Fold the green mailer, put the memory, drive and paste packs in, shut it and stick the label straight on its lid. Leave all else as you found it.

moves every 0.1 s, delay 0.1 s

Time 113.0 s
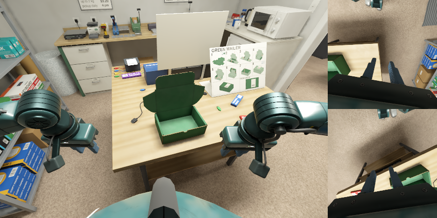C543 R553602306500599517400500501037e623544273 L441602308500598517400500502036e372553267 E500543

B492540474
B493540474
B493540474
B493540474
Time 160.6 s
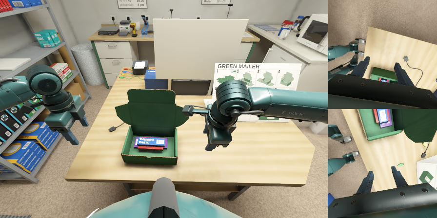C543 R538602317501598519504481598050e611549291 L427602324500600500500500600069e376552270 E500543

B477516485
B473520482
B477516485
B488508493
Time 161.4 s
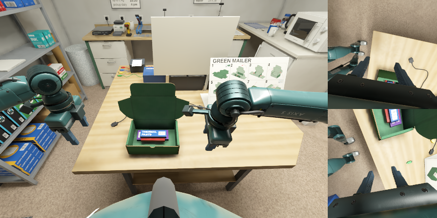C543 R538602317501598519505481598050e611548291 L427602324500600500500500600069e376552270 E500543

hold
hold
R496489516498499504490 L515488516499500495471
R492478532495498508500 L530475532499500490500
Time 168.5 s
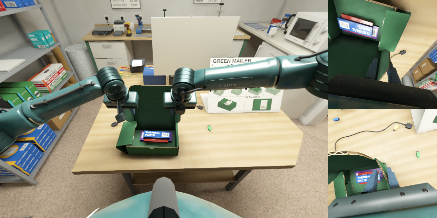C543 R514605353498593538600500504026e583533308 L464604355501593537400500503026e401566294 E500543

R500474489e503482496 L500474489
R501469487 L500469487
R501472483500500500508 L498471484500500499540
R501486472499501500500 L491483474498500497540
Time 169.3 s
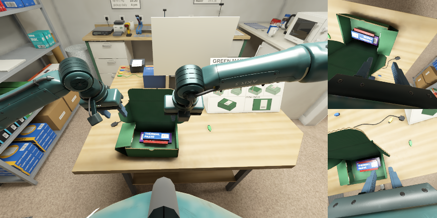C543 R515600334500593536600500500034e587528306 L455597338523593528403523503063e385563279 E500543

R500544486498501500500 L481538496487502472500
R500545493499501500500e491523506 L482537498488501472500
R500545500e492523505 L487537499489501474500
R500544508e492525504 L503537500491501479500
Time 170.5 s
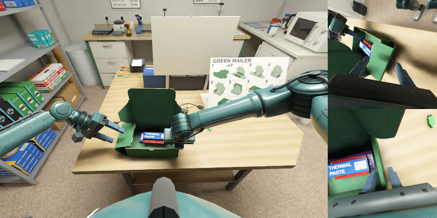C543 R515634335501594534600500498031e581546309 L452622337570571506429570494074e382575266 E500543

hold
hold
hold
hold
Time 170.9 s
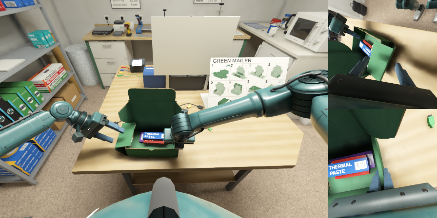C543 R515634335501594534600500498009e581546309 L452622337570571506429570494074e382575267 E500543

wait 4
L507507496
L514513492500500500490
L516510494500499502500
L515502498499497505486
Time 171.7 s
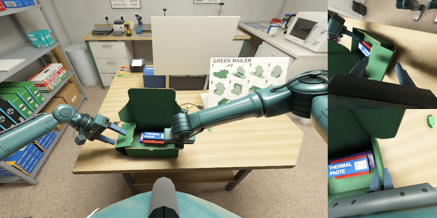C543 R515634335501594534600500498009e581546309 L455625335570571506429570494071e382576266 E500543

L513500500499497511500
L512501500498497516495
L511503500497498523500
L509505500496498529500
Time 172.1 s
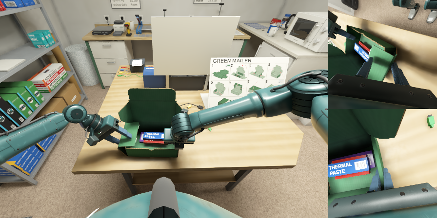C543 R515634335501594534600500498009e581546309 L461626335558581507419558490052e385576271 E500543

L507506501496498531500
L504507501496499531497
L502507502497501526500
L501509502497504521497
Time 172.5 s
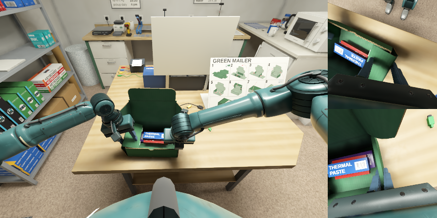C543 R515634335501594534600500498009e581546309 L464629335512599502402513486049e400574290 E500543

L500512503498510518500
L499513503499515516500
L498511502499510509500
L498509501500504503495
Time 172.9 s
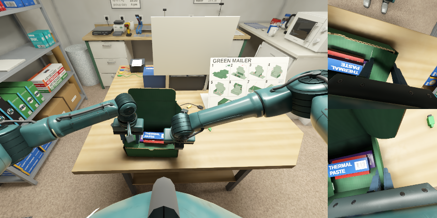C543 R515634335501594534600500498009e581546309 L464633336487599500401487501046e409574296 E500543

L497509500
L497509499500500500500
L498506500e499499500
hold
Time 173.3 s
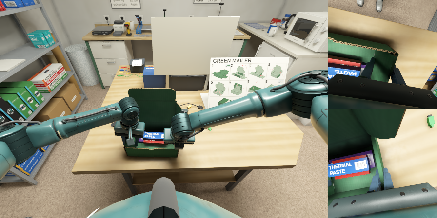C543 R515634335501594534600500498009e581546309 L463637336486599500401486502041e409575295 E500543

L500500500
hold
L500501500500500500497
L499504500
L498506500500500499483
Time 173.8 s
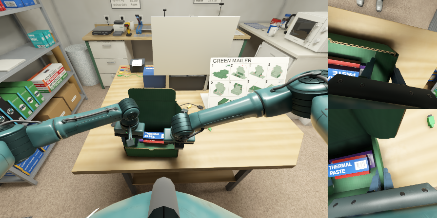C543 R515634335501594534600500498009e581546309 L463637336486599501401486502041e409574295 E500543

L498502500499500496500
L500498500499500493482
L499496500500500492500
L497496500501500493492
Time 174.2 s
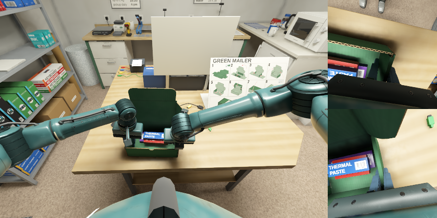C543 R515634335501594534600500498009e581546309 L462638336494600500400494502013e405575293 E500543

R499500500 L497497500500500495500
L497498500500500498497
hold
L499498501500500499500
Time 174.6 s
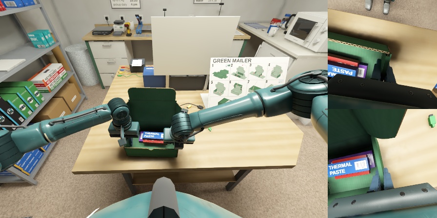C543 R514633335500594534600501498009e581546309 L462637336500600500400500502009e403575291 E500543

hold
hold
R502501500501500499500 L499498501500499499512
hold
hold
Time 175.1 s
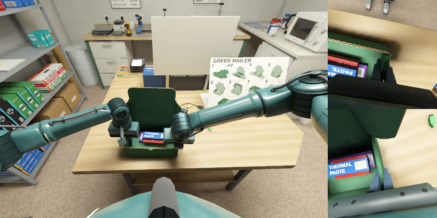C543 R515633335500594534600501498009e581546309 L461637336500600500400500502014e403575291 E500543

L500499500
L500500502503500500500
L500501514516500500500
L500501526530500500500
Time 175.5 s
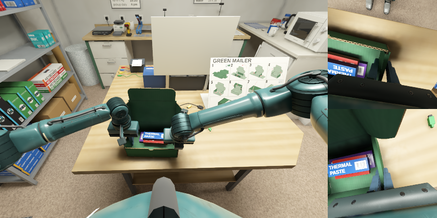C543 R515634335500594534600500498009e581546309 L461637337500600502400500502021e402575291 E500543

L500500532537500499500
R500500500500499500510 L500499531536500499489
R500500500500499500504 L500500519523500499500
L499503507
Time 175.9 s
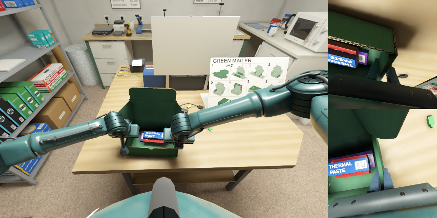C543 R515634335501594534600500497011e581546309 L462637349502588548400500502017e398578285 E500543

L498503502502499501497
L497503501500499501500
L497508501500499501495
L497514501500499501495e503502500
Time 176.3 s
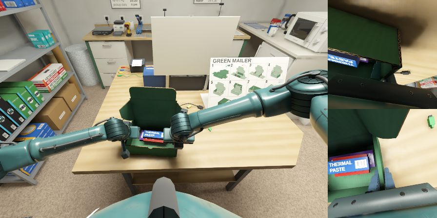C543 R514633335500594534600500498014e580546309 L462637351503584555400501504010e397579284 E500543

L497519500e504504500
L497523500
R500501502 L500502502500500500500
hold
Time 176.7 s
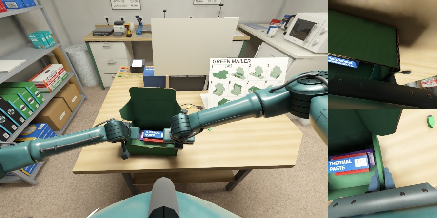C543 R514634336500594535600500498013e580547310 L462638351503582556400501505009e397579284 E500543

L500499502
hold
hold
L500505500
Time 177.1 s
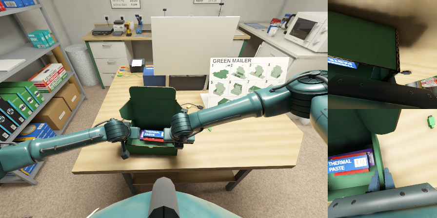C543 R515634336501594534600500498013e581546309 L462638351503583556400500505009e397579284 E500543

L500510500
L500515498
L500520498
L500523498
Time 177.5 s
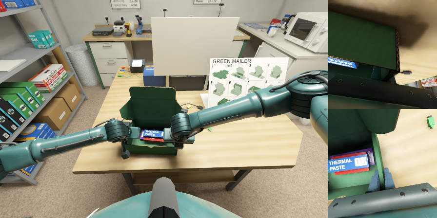C543 R515634336500594535600500498013e580547310 L462638352503582557400500505009e397580284 E500543

L500526498
hold
L499524498
hold
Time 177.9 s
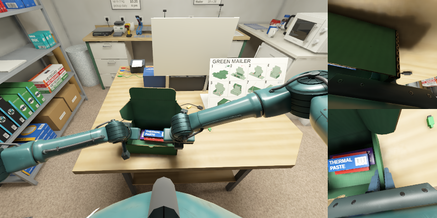C543 R515634336501594535600500498013e580547310 L462639353503582557400500505009e398580285 E500543

hold
hold
hold
hold
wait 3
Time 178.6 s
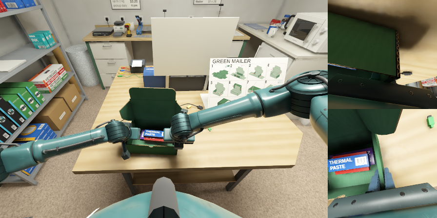C543 R514634336500594535600500498013e580547310 L462639353503582557400500505009e398580284 E500543

hold
hold
hold
hold
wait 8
